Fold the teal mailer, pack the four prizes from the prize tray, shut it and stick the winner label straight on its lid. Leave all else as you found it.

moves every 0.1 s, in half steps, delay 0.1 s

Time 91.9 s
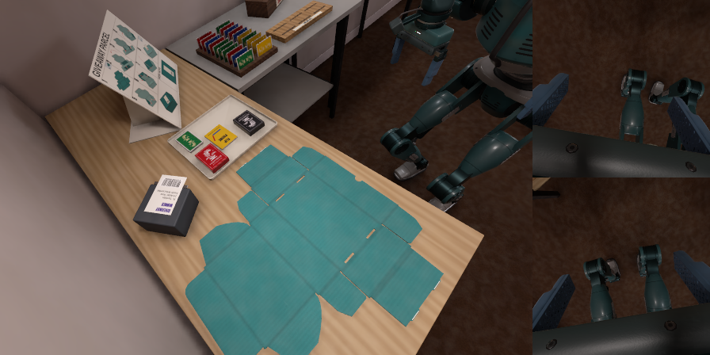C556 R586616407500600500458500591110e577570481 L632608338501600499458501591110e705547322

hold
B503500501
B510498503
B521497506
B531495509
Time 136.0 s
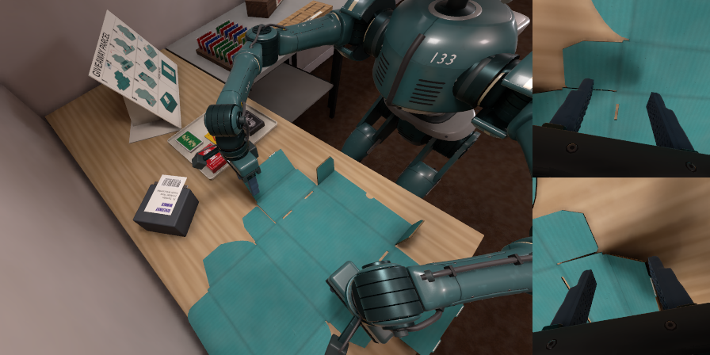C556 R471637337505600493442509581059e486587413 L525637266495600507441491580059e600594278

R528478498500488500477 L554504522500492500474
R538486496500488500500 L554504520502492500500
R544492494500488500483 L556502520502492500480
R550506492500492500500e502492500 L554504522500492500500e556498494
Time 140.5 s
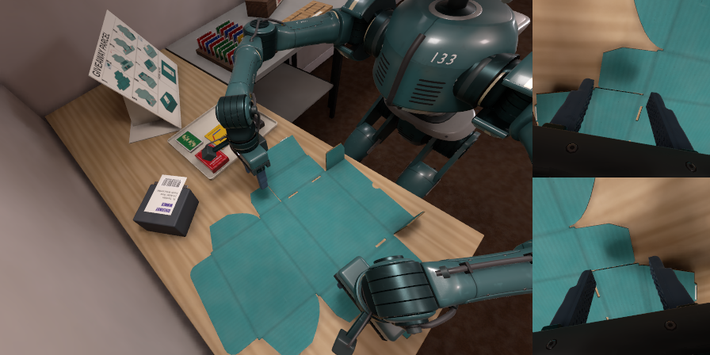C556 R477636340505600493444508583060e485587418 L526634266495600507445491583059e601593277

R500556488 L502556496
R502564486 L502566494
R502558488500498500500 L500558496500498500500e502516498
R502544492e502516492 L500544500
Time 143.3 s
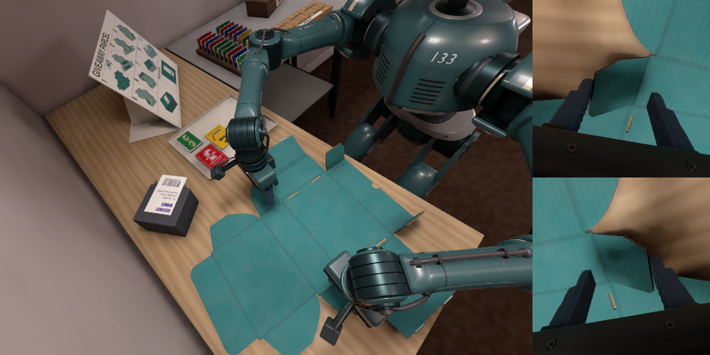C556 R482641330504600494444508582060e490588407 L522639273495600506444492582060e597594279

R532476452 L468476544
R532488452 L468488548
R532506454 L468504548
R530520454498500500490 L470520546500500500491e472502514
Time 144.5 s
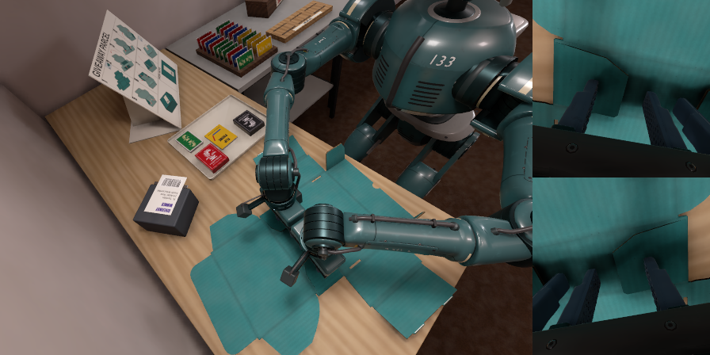C556 R495650312505600493443509582050e502594390 L509648291496600507444492582050e586599284

R478442534e474460532 L514470470492502476500
R470444546e468460540 L518478468492502476488
R468434546e472466544 L520486466492500480500
R474428540e482464534 L518494468492500486491
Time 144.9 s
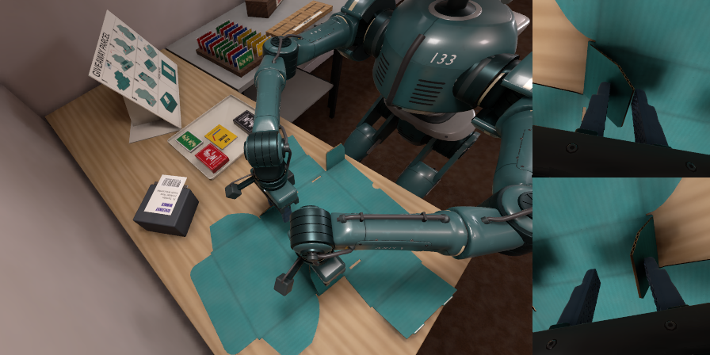C556 R490638319505600493444509582050e496586397 L512642284512599502444505583021e580593287

R486452524e492476518 L516494470494498490500
R496484508 L516498472494498490500
L510500480496500492500
hold
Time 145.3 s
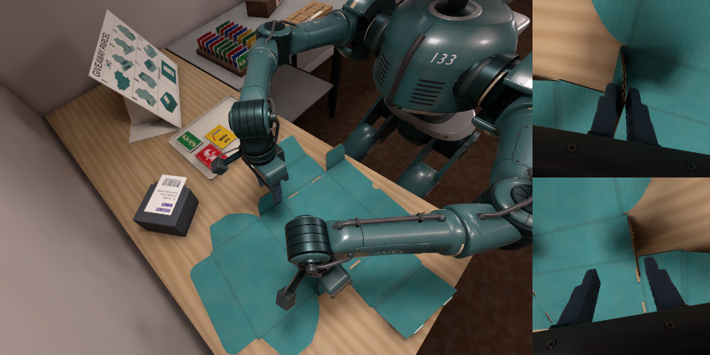C556 R487628324505600492443509582050e494582402 L517640277522597497444515581012e578592289

hold
L498500500500500500488
hold
hold
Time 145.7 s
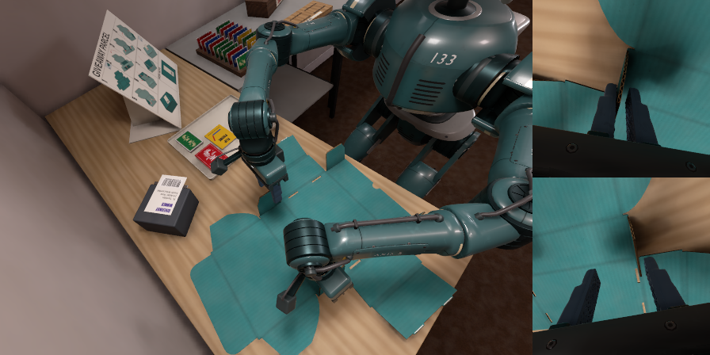C556 R487628324505600493443509582050e494582402 L517640277523597497445516582012e577592289

hold
hold
hold
R534498526500500504497 L506496504490500516500
R570498554500500508500 L512490508480500532500
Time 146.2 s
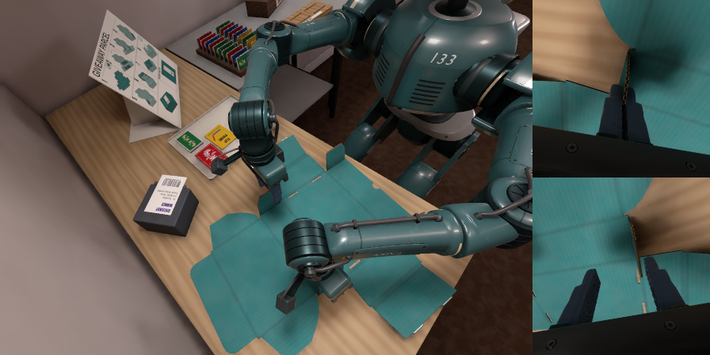C556 R487628324505600493444509582050e494582402 L517640277523597497444516582002e577592289

R584494566500500510496 L514488508476500538500
R586496568500502510493 L514490508476500538500
R588498568500502510500 L516492510474500540500
R590496568502500508497 L518492512474500540500
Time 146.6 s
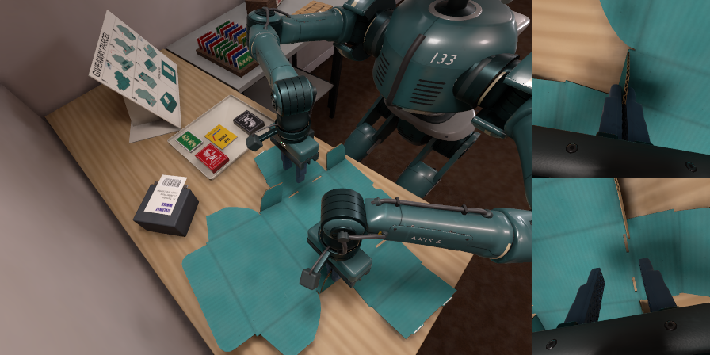C556 R504627338497600492443505582040e488578415 L520638279498598480440515579002e594591280

R588496568502500508500 L518494510476500540500e568504480
R590496570500500510500 L518496510474500540500e564506484
R590506566496500512500 L518498512474500538500e556510488
R590516560494500514500 L518502514474502540500e550518492
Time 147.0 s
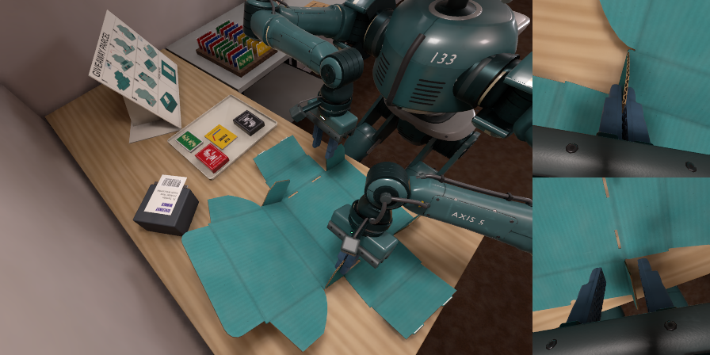C556 R523626353490599492443501582037e487573420 L524636281470587460436512576002e609592275

R558512538496500510500 L518504512474502538500e548522492
R522506514 L520504512474500538500e538524494
L518508510474500538500
L518510510474500538500
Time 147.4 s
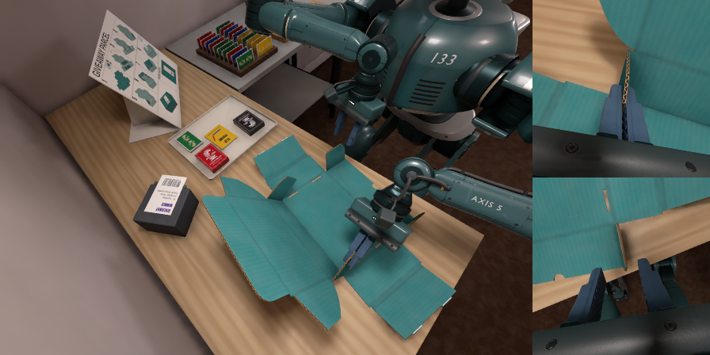C556 R536628362482598488443500582037e489569418 L528637285447565445433508574002e619596274

L512506508484500526500
hold
L500502498498500502500
hold
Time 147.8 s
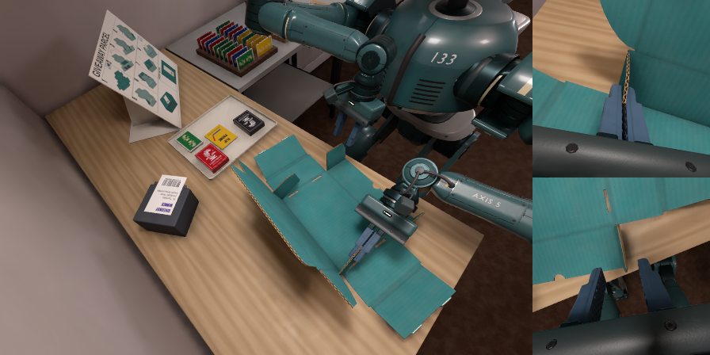C556 R536628362483598488443500582037e489569418 L530638286437547438432505573002e623602274

hold
hold
hold
R494536492496502504492 L490498492510500482500
R486568484494502508479 L480494488522500464500
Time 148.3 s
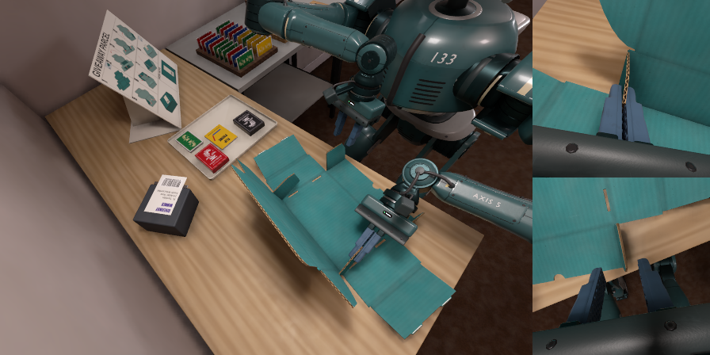C556 R536629361482598488444500583037e489569418 L530638286437548439432505573002e623602274

R488564484496500506500e500522482 L478496486526500458500
R494542490 L480498486526500460500
R496520494 L480500486526500460500e456468506
L478504486528500460500
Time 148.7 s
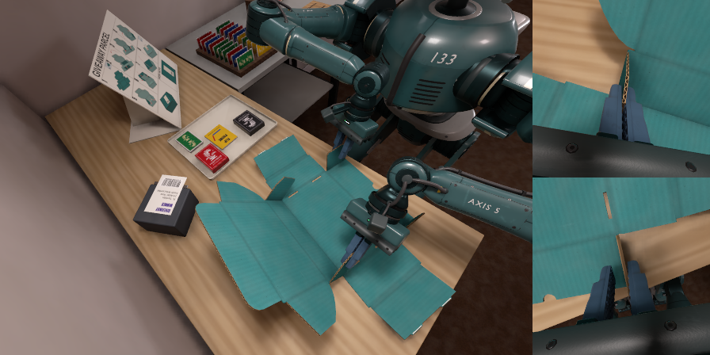C556 R534642359479597486444500583016e489575414 L525636283461580455435511576002e613593275

R500500500 L480506488526500460500
R500500500500500500484 L482508490524500462500
L488506494514500478500
L496504498504500494500
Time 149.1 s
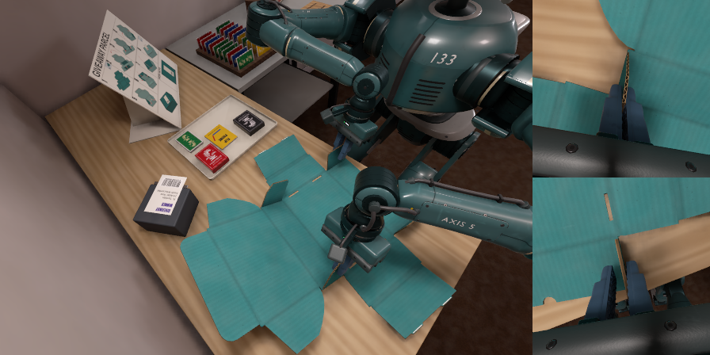C556 R533642359479597486444500583004e489575414 L521637280484594470439514578002e602590277

hold
hold
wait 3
L500502500500500502518
hold
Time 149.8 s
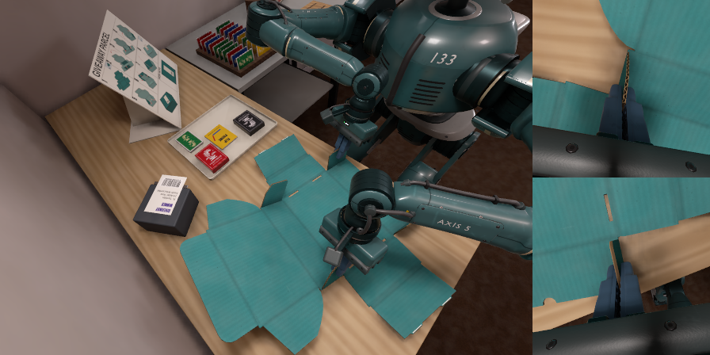C556 R533642359479597486444500583002e489575414 L521637280484594470439514578002e602590277

hold
hold
hold
hold
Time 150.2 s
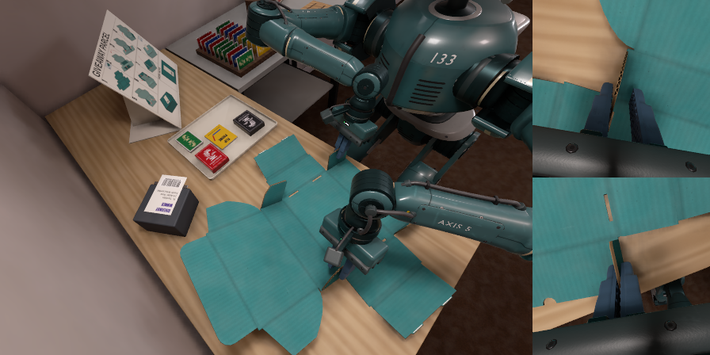C556 R533642359479597486444500583002e489575414 L521637281483594470439514578020e602590277

R498496498504500492500 L506476502500500500511
R492490494514500476500 L518434510
R486488490522500466500 L538422524502502502510
R484490490524500464500 L562446538504502504500e556478490
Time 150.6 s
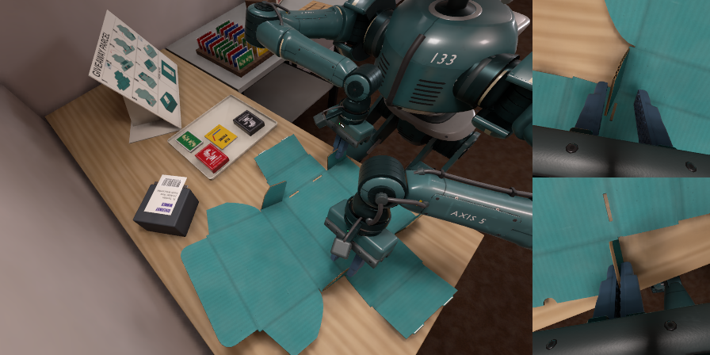C556 R532640358490599493444500583002e488576416 L524627282482594470439513578033e603588277

R484492490524500464500 L580470544504504506500e572488488
R482494490526500462500 L588484548506506508500e580502490
R482498488526500462500 L590492552506506508500e582506494
R482498488524500464500 L590494552506504508500e584506498
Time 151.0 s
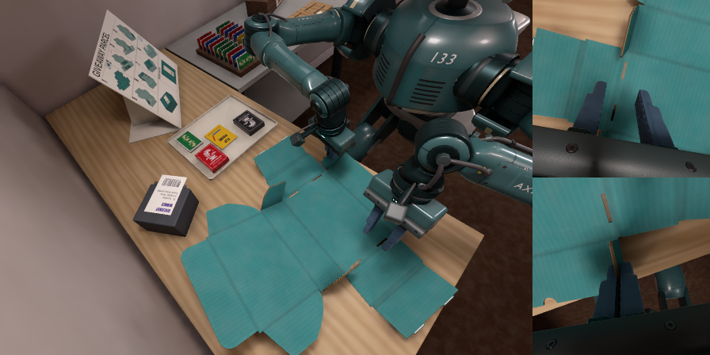C556 R528638355518598512444500583002e486583417 L542621293476594474441507581033e618585275

R482498488524500462500 L582504548506504508497
R482502488526500462500 L564526538506504508500
R482506488526500464500 L534548520504504504494
R482506488526500464500 L502564500
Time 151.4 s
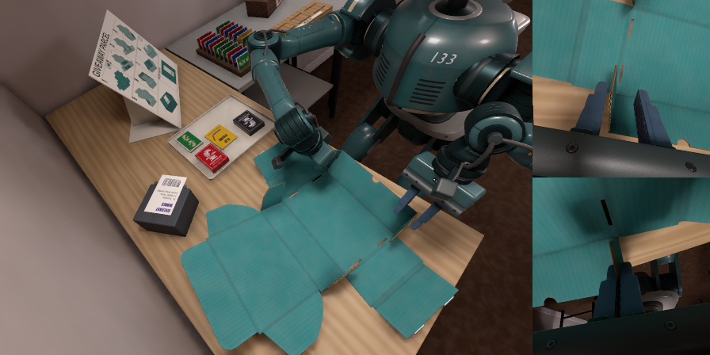C556 R524638352544585529444500583002e487590411 L558625302469592478444501583027e635588276

R486506492520500472500e518518466 L484562492502500500488
R494506496508500486500 L484544494e494512498
L492524498500502500481
L496508500
